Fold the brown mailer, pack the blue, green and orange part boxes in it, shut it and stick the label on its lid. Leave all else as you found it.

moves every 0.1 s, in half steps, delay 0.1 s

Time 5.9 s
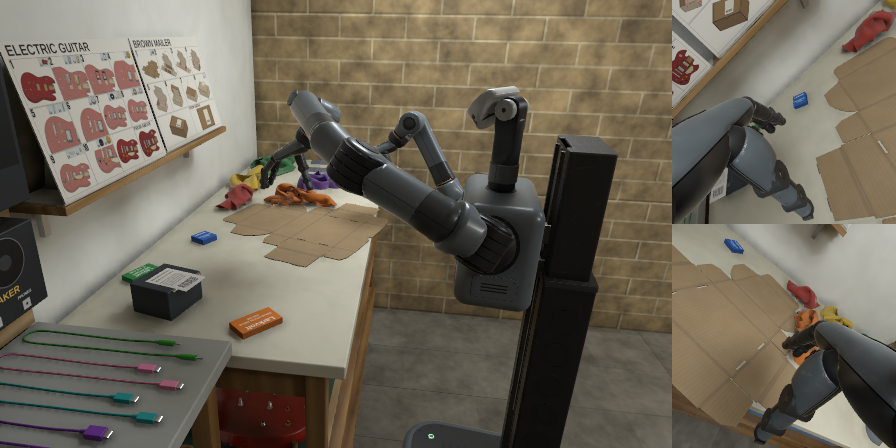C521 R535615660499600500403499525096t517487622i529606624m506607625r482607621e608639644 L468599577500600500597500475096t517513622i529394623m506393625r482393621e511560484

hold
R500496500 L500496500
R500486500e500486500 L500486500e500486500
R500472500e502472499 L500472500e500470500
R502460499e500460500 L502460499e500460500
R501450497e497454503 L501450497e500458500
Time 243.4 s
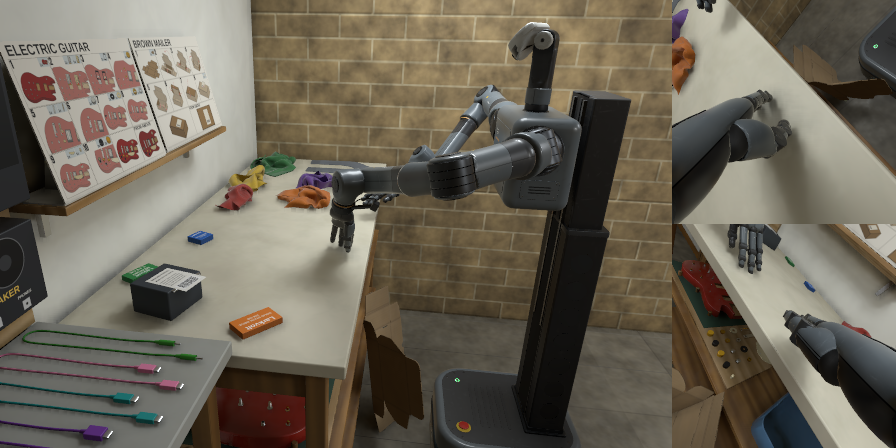C521 R546645671486599495410485459026t557603574i533643596m506650606r478644597e639558726 L505649575478592467490464407053t536422605i533357596m506347602r478355596e562569502

R428458494506498492500 Lm500503503
R421454492506498492500 Lm500501500
R427456492506496492500 Lm500499498
R457472494502498495500m500499500 Lm500499498
Rm500503496
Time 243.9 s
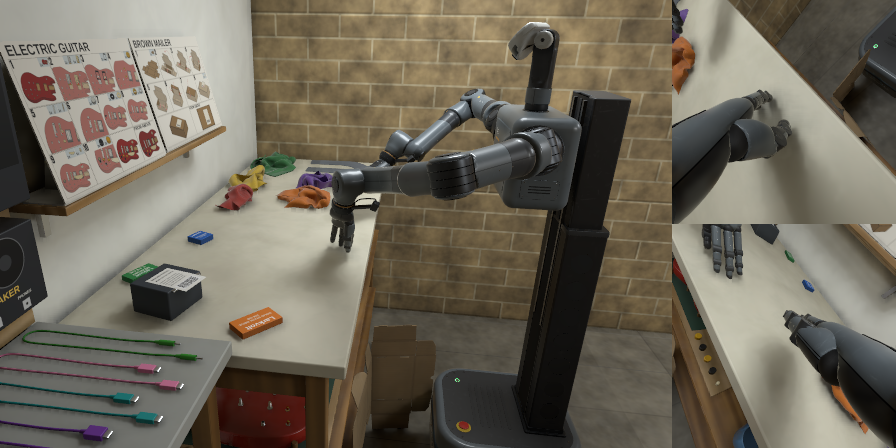C521 R528634669494600499410494456026t557603574i533643596m506650606r478644597e626562725 L505649574478592466490464407054t536422605i533357596m506346600r478355596e562569502

Rm500504495 Lm500502502
L500502500m500503505
Lm500504506
Lm500505506
Rm500499500 Lm500506507
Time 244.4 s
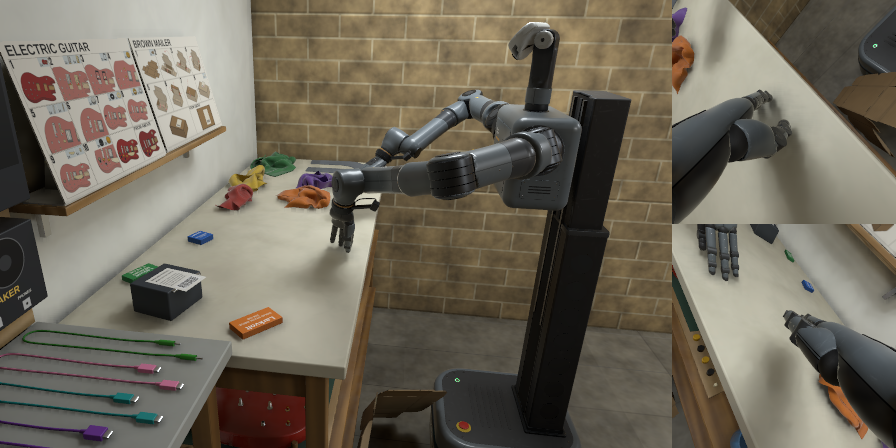C521 R528634669494600499410494457027t557603574i533643596m506650606r478644597e626562725 L505649574478592466490464407054t536422605i533357596m506347601r478355596e562569502

Rt501500500i500500501m500504496 Lm500505505
Rt515488507i499494507m500501499r500499501 Lm500503503
Rt523462524i498482517m500493505r501493507 Lm500498497
Rt509432541i497472522m500471517r502485513 Lm500498496
Rt471412544i497474518m500464517r503475518
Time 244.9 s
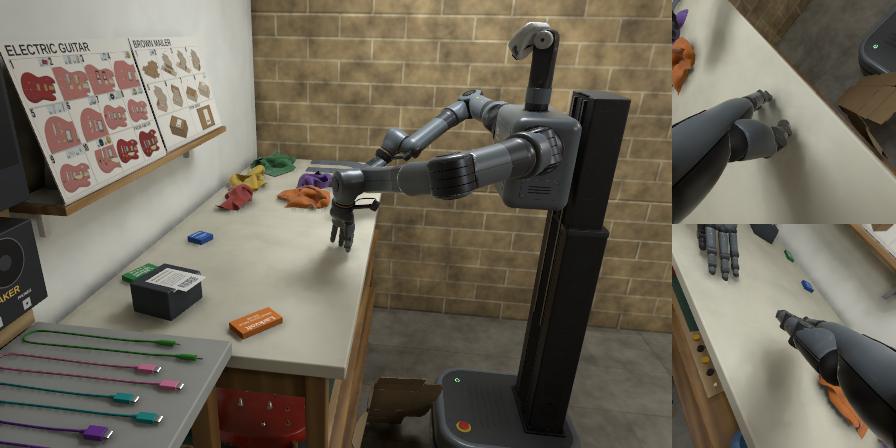C521 R528634669494600499410494457039t576583587i532632608m506645611r479640601e626562725 L505649574478592466489464407054t536422605i533357596m506346600r478354596e562569502

Rt445420528m500468509r503471517 Lm500500499
Rt448448510i499488506 Lm500502503
Rt469472498r501488505 Lm500504506
Rt487488497 Lm500504506
Rt494495498m500499500 Lm500504506
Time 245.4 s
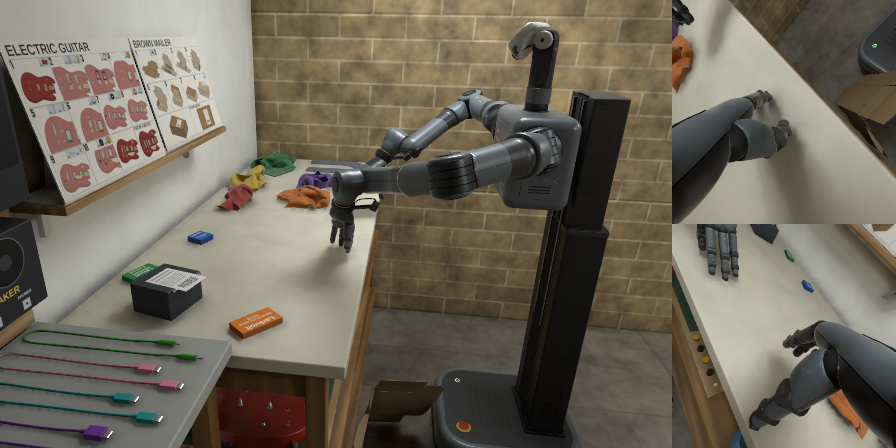C521 R528634669494600499410494457096t521490623i529606623m506608624r482608621e626562725 L505649574478592466490463408054t536422605i533357596m506346600r478354596e562569502

Rt497498499r500499500 Lm500505506
Lm500506506
Lm500504504
Lm500502502
Lm500503502
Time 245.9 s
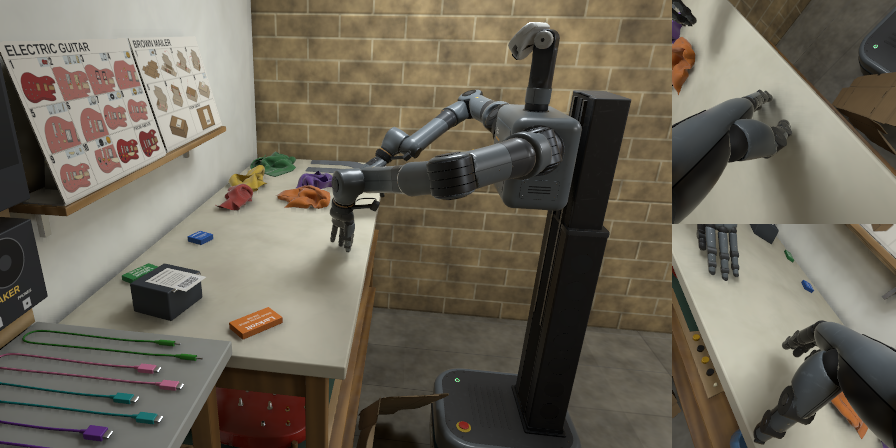C521 R528634669494600499410494457096t517487622i529606623m506607624r482607621e626562725 L505649575478592467489464407053t536422605i533357596m506348602r478354596e562569502

Lm500502501
hold
Lr500499498
Lm500503505
Lm500504506
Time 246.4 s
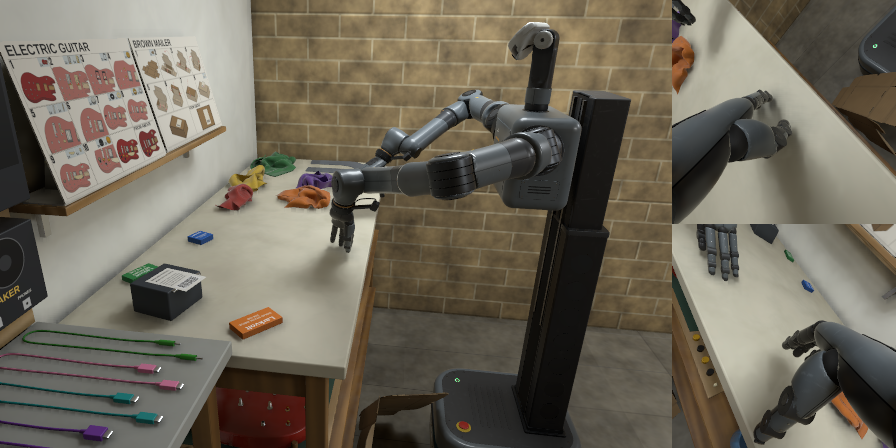C521 R528634669494600499410494457096t517487622i529606623m506607624r482607621e626562725 L505649575478592466490463408054t536422605i533357596m506347600r478355596e562569502

Lr500497496
Lm500505506
R498500501
Lm500504504r500498498
Lm500500499
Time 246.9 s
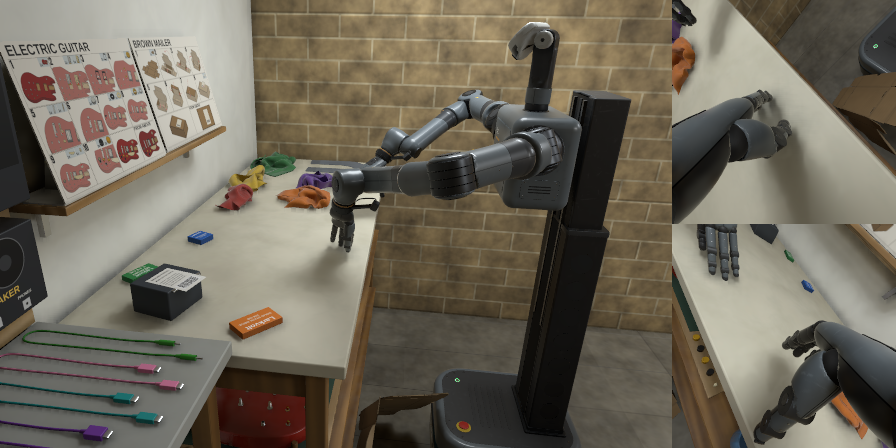C521 R528634669494600499410494457096t517487622i529606623m506607624r482607621e626562725 L505649575478592467489464407053t536422605i533357596m506347602r478354595e562569502

Lm500496495r500500499
Lm500497495r500502502
Lm500499498r500503503
Lm500497495
Lm500496493
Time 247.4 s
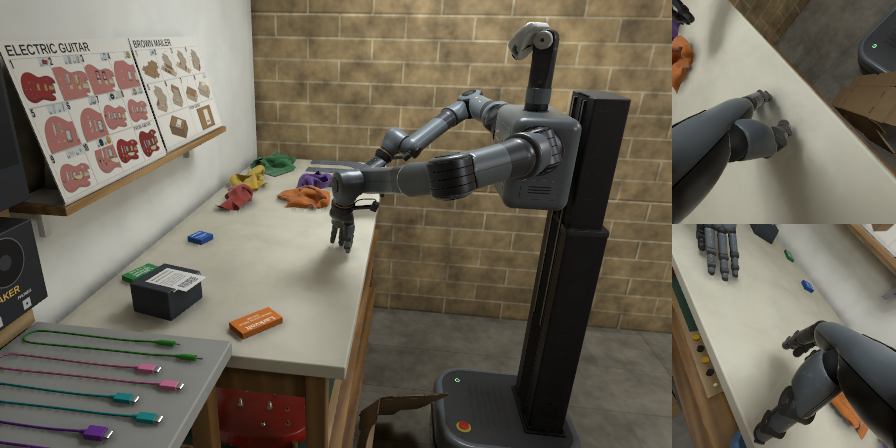C521 R528634669494600499410494457096t517487622i529606623m506607624r482607621e626562725 L505649574479592466490463408055t536422605i533357596m506344598r478355596e562569502

hold
Lm500496493
Lm500496493
Li500500501m500496493
Lm500496493
Li500501502m500500499
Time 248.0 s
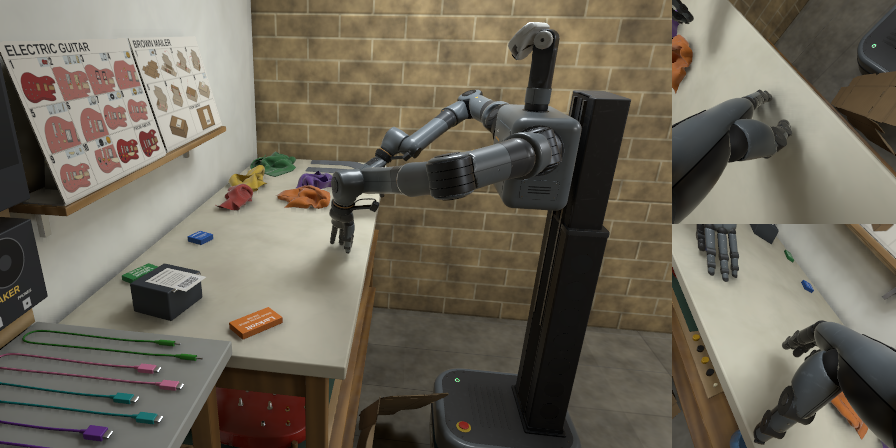C521 R528634669494600499410494457096t517487622i529606623m506607624r482607621e626562725 L505649574479591466490463408057t536422605i533357596m506341593r478356597e562569502

Lm500502503
Li500497496m500503504
Li501496494
Lm500499498
Lm500496494
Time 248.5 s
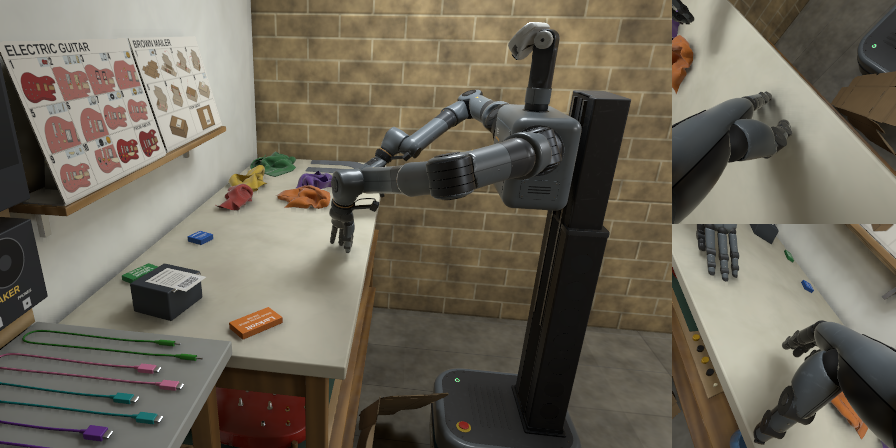C521 R528634670494600499410494457096t517487622i529606623m506607624r482607621e626562725 L505649575479592466489463408056t536422605i534355594m506344597r478356597e562569502

Li500498498
Li500499498m500496493
Li500500499m500496494
Li500503503
Lm500498496
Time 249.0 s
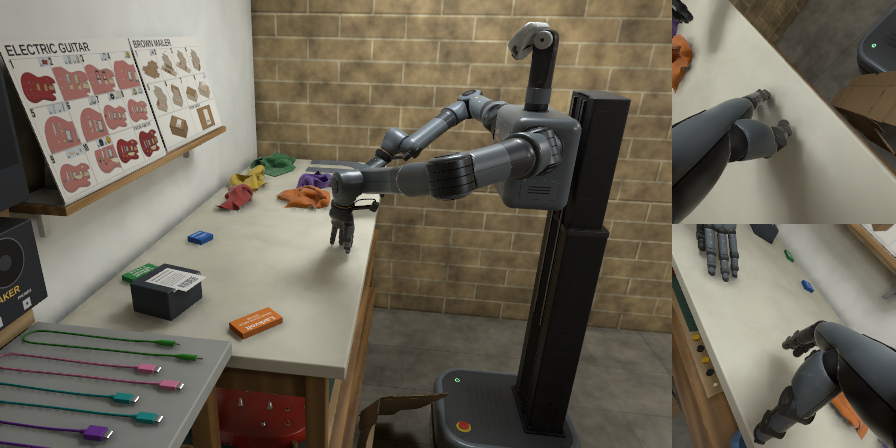C521 R527634669494600499410494457096t517487622i529606623m506607624r482607621e626562725 L505649574479591465490463408058t536422605i534355593m506340592r478356597e562569502

Li500502503m500503504
Li500503504m500504507
Li500504505
Li499504505m500501501
Lm500503503
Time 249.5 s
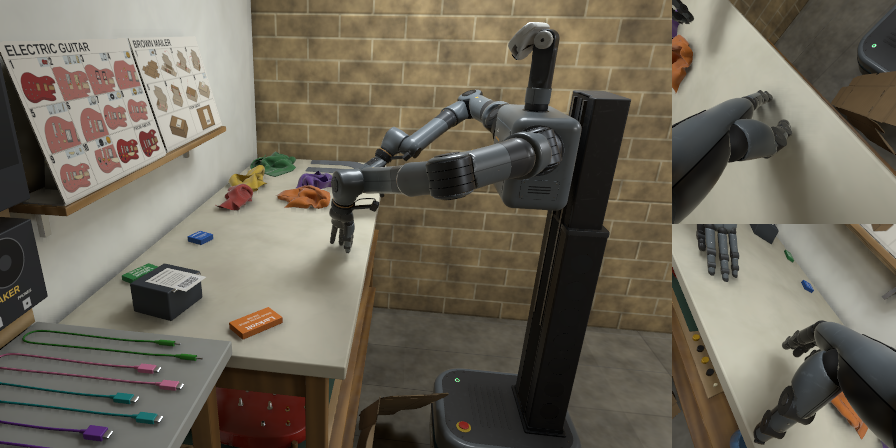C521 R528634669494600499410494457096t517487622i529606623m506607624r482607621e626562725 L505649574479591466490463408055t536422605i533358598m506343596r478356597e562569502

Li500501502m500505506
Li500500499m500509510
Li500499498m500511512
Li501496494m500511511
Li500497496m500509510
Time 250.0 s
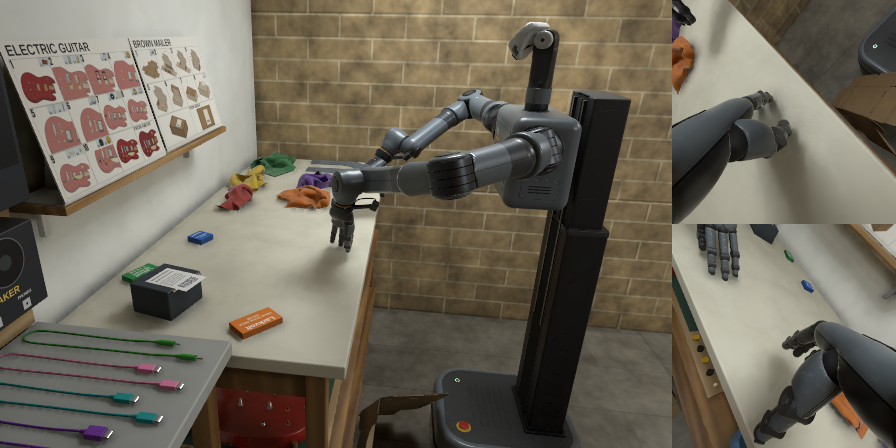C521 R528634670494600499410494457096t517487622i529606623m506607624r482607621e626562725 L505649575478592467489464407053t536422605i533358596m506348603r478356597e562569502

Li500499499m500507508
Li500501502m500505506
Lm500503503
Lm500501500
Li500501501m500499498
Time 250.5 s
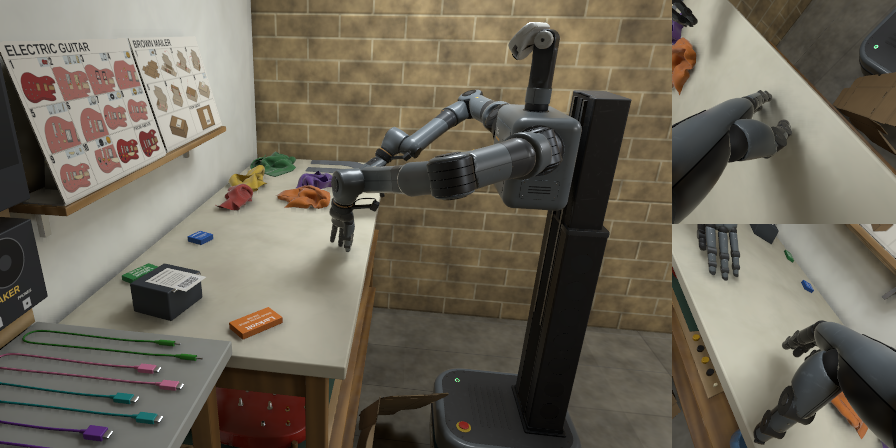C521 R528634669494600499410494457096t517487622i529606623m506607624r482607621e626562725 L505649575478592467489464407053t536422605i533357596m506348603r478356597e562569502

Lm500499497
Lm500499498
Lm500499500
Lm500504505
Lm500504506
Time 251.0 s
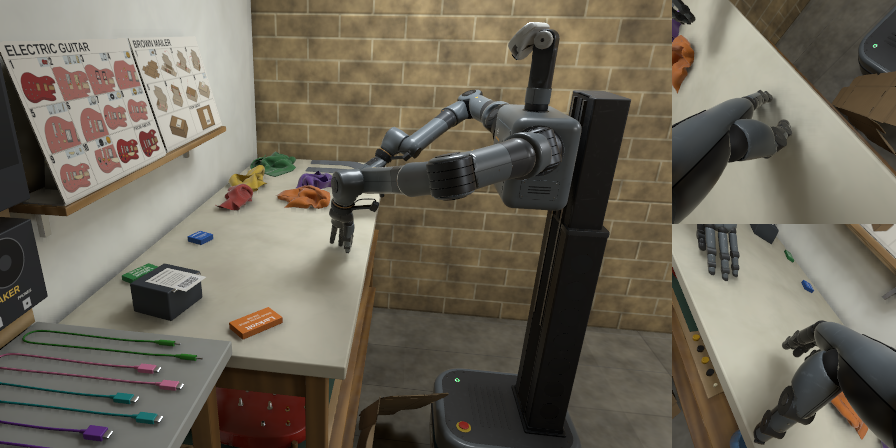C521 R528634669494600499410494457096t517487622i529606623m506607624r482607621e626562725 L504649574479592466490463407054t536422605i533357597m506345599r478356597e562569502

Lm500507508
hold
Lm500506507
Lm500506506
Lm500505505
Lm500501500
Lm500500499
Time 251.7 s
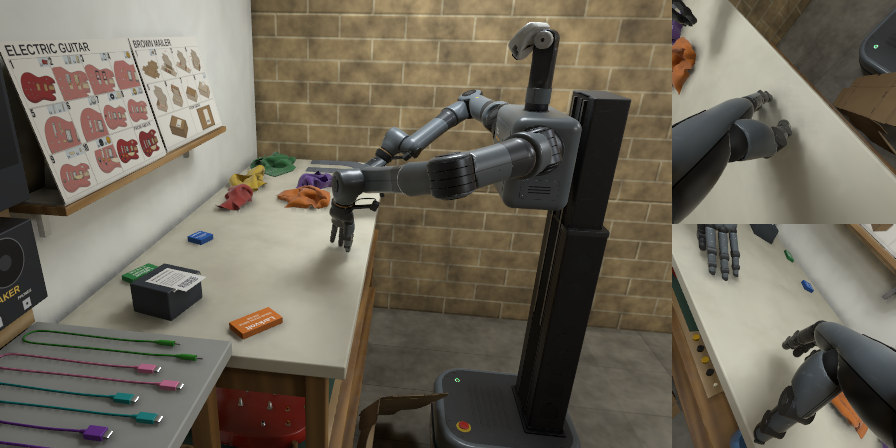C521 R528634670494600499410494457096t517487622i529606623m506607624r482607621e626562725 L505649575478592467489464407053t536422605i533357597m506348602r478356597e562569502

Lm500500499
hold
Lm500502503
Lm500504506
hold
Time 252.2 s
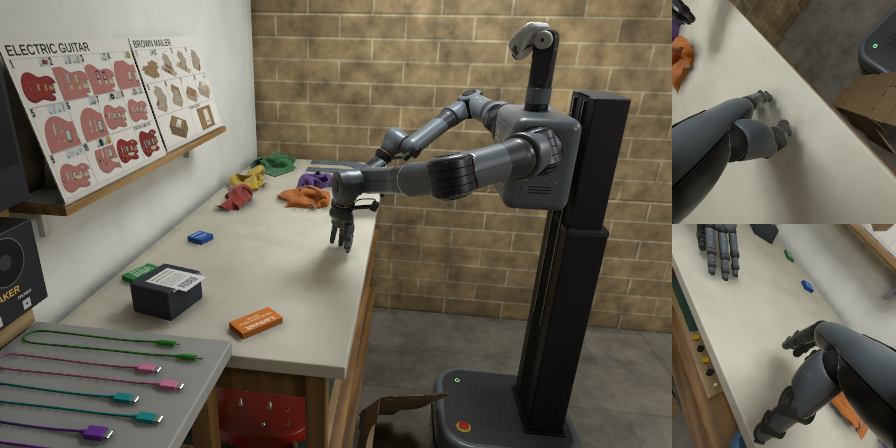C521 R528634669494600499410494457096t517487622i529606623m506607624r482607621e626562725 L504649574478592466490464407054t536422605i533357597m506346600r478356597e562569502

Lm500505506
Lm500506506
Lm500506506
hold
Lm500505505
Lm500504504
Lm500503503
Lm500502503
Lm500502502
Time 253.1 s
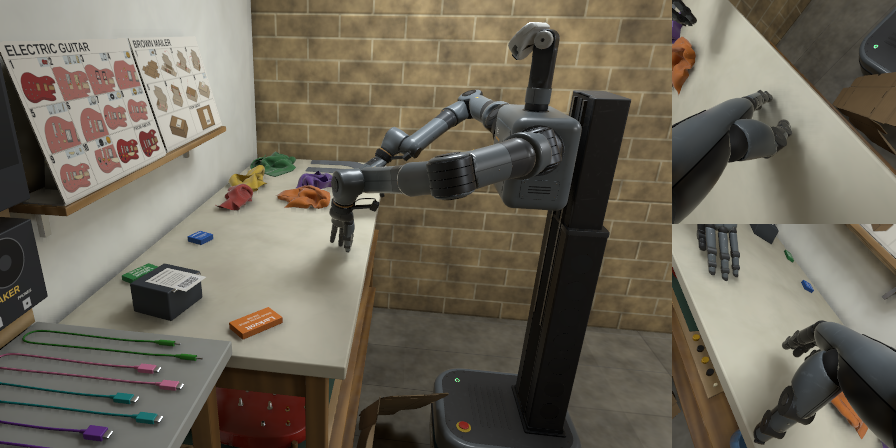C521 R528634669494600499410494457096t517487622i529606623m506607624r482607621e626562725 L505649575478592467489464407053t536422605i533357597m506348602r478356597e562569502

hold
hold
hold
Lm500503504
Lm500503505
Lm500505506
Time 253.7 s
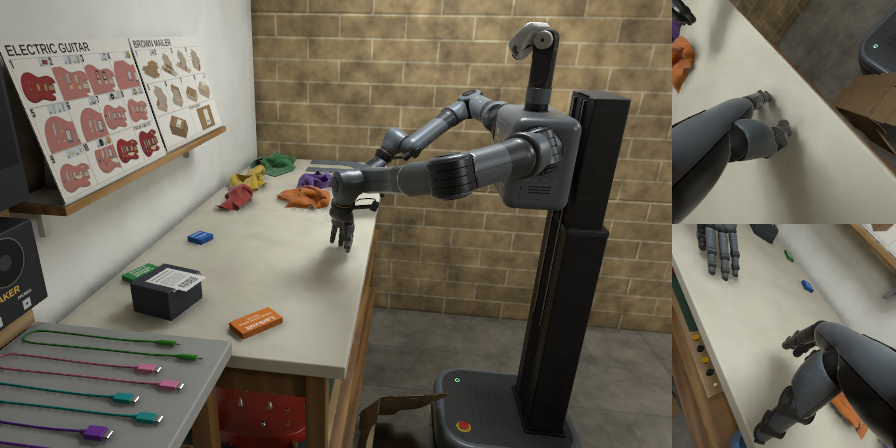C521 R528634669494600499410494457096t517487622i529606623m506607624r482607621e626562725 L505649574478592467490464407054t536422605i533357597m506347601r478356597e562569502

Lm500505506
hold
Lm500503503
Lm500500499
Lm500497495
hold
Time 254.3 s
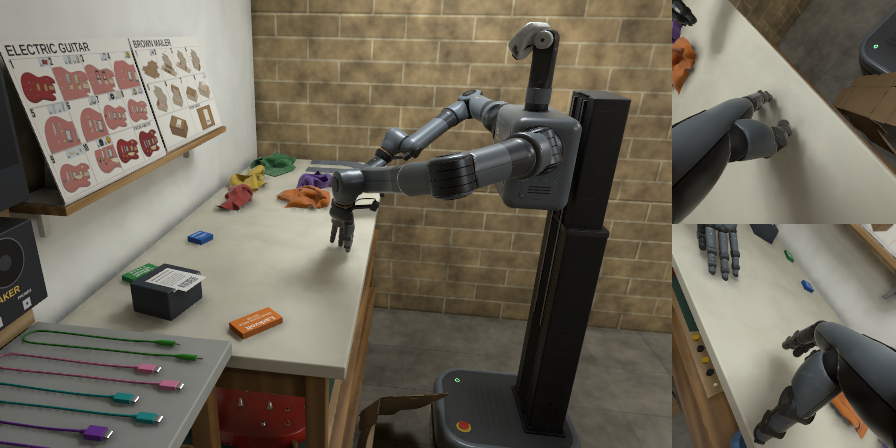C521 R528634669494600499410494457096t517487622i529606623m506607624r482607621e626562725 L504649574478592467490464407054t536422605i533357597m506347601r478356597e562569502

Lm500499499
Lm500502503
Lm500505507
Lm500507508
Lm500507509
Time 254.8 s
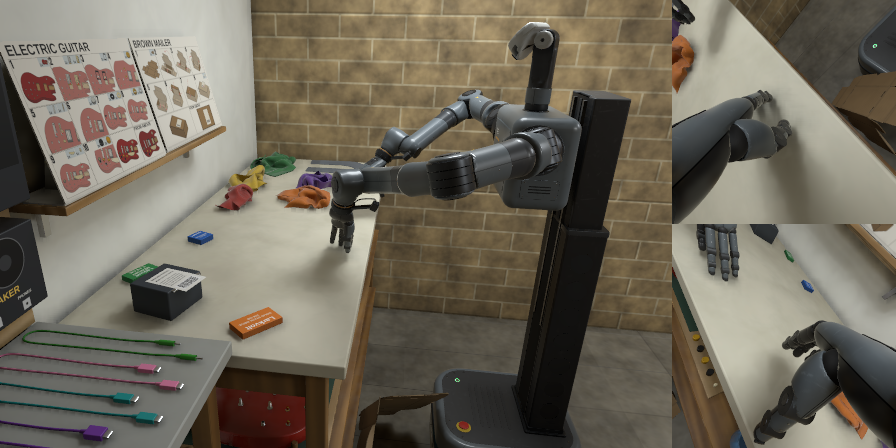C521 R528634669494600499410494457096t517487622i529606623m506607624r482607621e626562725 L505649574478592466490464407054t536422605i533357596m506346600r478356597e562569502

Lm500509510
Lm500509510
Lm500504504
Lm500501500
Lm500497495
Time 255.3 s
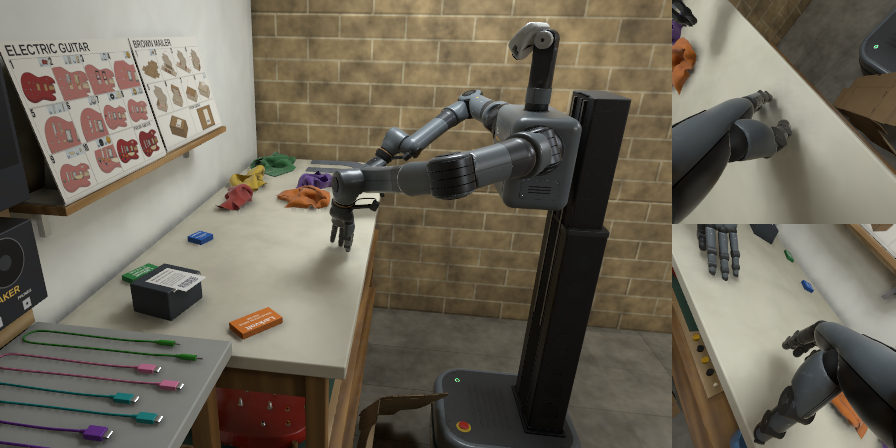C521 R528634670494600499410494457096t517487622i529606623m506607624r482607621e626562725 L505649575478592467489464407053t536422605i533357596m506347602r478356597e562569502

Lm500497495
Lm500499498
Lm500502502
Lm500504506
Lm500504506
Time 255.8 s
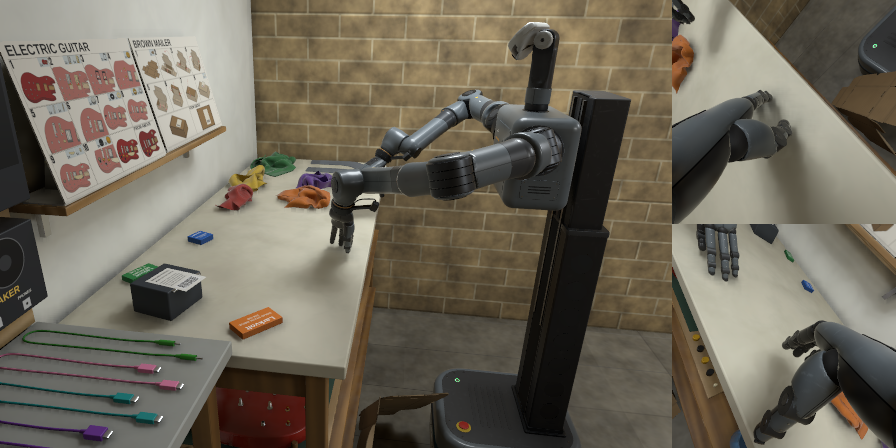C521 R528634669494600499410494457096t517487622i529606623m506607624r482607621e626562725 L505649574479592466490463408055t536422605i533357596m506345598r478356597e562569502

Lm500504506
Lm500505506
Lm500506507
R512502510500498500500 L503480490m500507508
R535502528501496497500 L509442478500498500500m500508508
R550500539501494496500 L532440465512498498500m500503502
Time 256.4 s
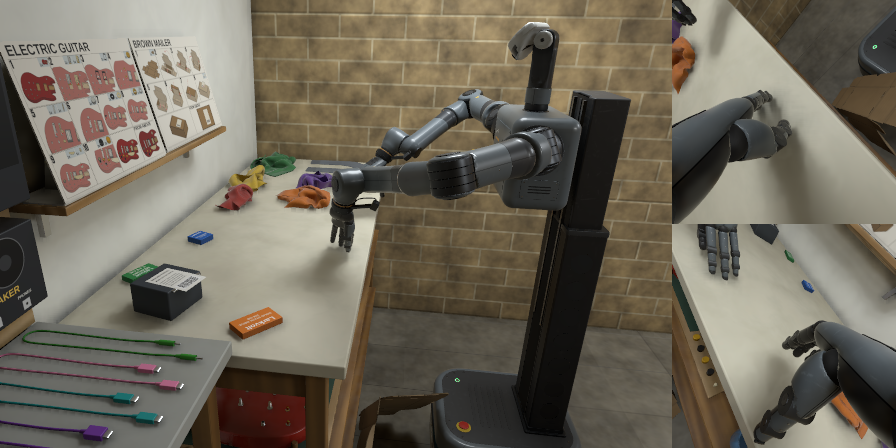C521 R529634671494600499410494456096t517487622i529606623m506607624r482607621e629558725 L505646573479592466490464407052t536422605i533357596m506351606r478356597e564566499

R555500542501494497500 L566472453525498498500m500496496e570468428
R555502540501494497500 L583500447531496497500m500494494
R550502539501494496500 L587512447532494495500m500495495
R548502540501494496500 L586516450532494495500
R549504542501494496500 L586516450533496497500
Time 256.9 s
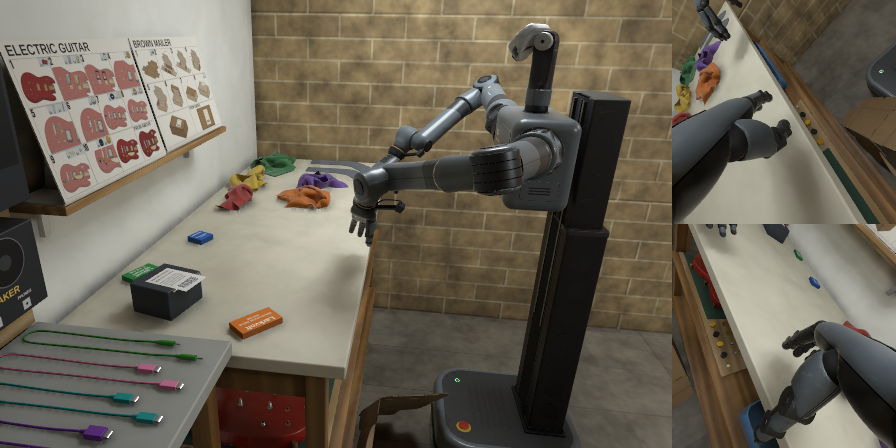C521 R544634683497600499413497451096t517487622i529606624m506607624r482607621e641545722 L524641561482598489493488401053t536422605i533357596m506348602r478356597e587558480

R552506543501494496500 L584522449533496497500
R552508543501494497500 L578532451534494494500
R549514542499492498500 L566544453534494494500
R545520541499492498500 L552556456534496494500
R533518533499494498500 L533552467526496497500
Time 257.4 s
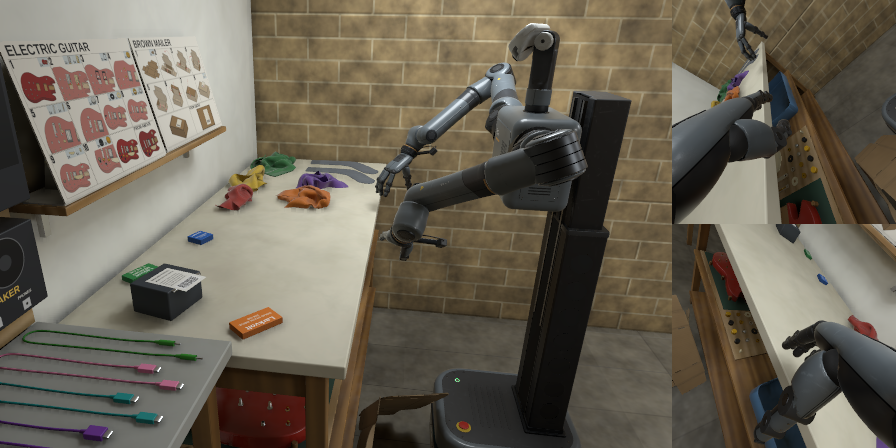C521 R558637695498600499416498445096t517487622i529606624m506607624r482607621e649537718 L545650549484597520497520402054t536422605i533357596m506347602r478356597e604552475

R522512520499494498500 L515536482516498498500
R513508512 L509526488510500499500
R512510510500498500500 L507522491508500499500e508528493
R510510511500498500500 L507520491508498497500e517536489
R510508511500498500500 L509522488509498497500e518536491
